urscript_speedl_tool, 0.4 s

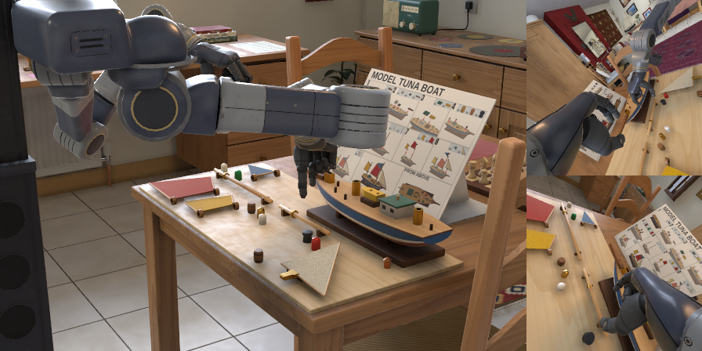R 91 541 1524, 1 100 -1, 32 0 95, 37, tips 15 10 125, 15 81 126, 6 44 74, -10 40 66, -22 39 59. L -70 388 1661, 32 94 -11, -89 34 30, 30, tips 15 -24 124, 24 -70 125, 7 -70 126, -10 -40 66, -21 -39 59. Base. Camera 651, 0 32 95, 100 1 0

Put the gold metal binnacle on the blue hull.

speedl(in_tool([0.117, 0.034, 0.033, 0.01, 0.00, 0.43]), a=5) # right
rq_move(185) # right
set_thumb([0.000, 0.013, 0.000]) # right
set_index([0.000, -0.014, 0.000]) # right
set_middle([0.000, 0.000, 0.000]) # right
set_ring([0.000, 0.000, 0.000]) # right
set_little([0.000, 0.000, 0.000]) # right
speedl(in_tool([0.000, 0.000, 0.000, 0.00, 0.00, 0.00]), a=5) # left
rq_move(174) # left
set_thumb([0.000, 0.000, 0.000]) # left
set_index([0.000, 0.000, 0.000]) # left
set_middle([0.000, 0.000, 0.000]) # left
set_ring([0.000, 0.000, 0.000]) # left
set_little([0.000, 0.000, 0.000]) # left
set_base([0.000, 0.000, 0.000])
